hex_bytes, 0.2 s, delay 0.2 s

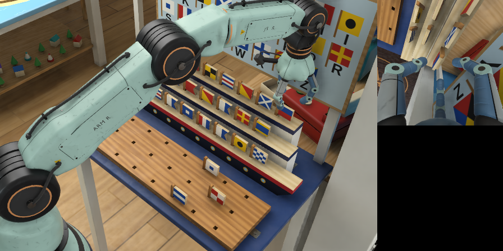R 283 749 898, 4 100 5, 68 -6 73, 57, tips 0 -38 146, 30 19 146, -31 19 146. Base. Camera 1733, 2 69 72, 100 -2 0

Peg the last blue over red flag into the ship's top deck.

93864C719800800800943800800800800800800800800800800800800
